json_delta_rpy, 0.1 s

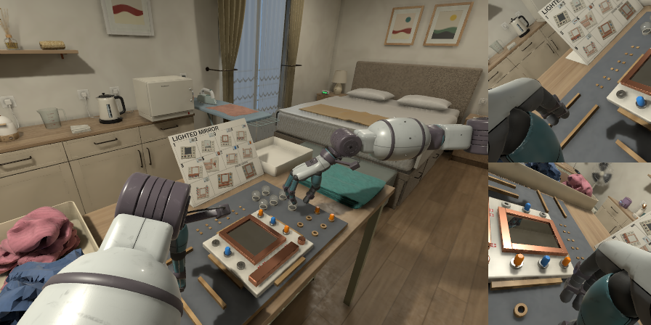R 657 -223 96, 6 5 -100, 65 76 8, 25, tips 21 35 153, 33 81 154, 9 81 154. L 648 277 172, 0 0 -100, -94 34 0, 119, tips 21 12 152, 30 -128 154, 6 -128 154. Base. Camera 259 440 599, 65 -62 -44, -68 -73 2

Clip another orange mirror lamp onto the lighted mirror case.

{"right": {"position": {"x": -10.4, "y": -18.7, "z": -4.0}, "rotation": {"roll": -0.1, "pitch": 0.3, "yaw": 0.0}}}
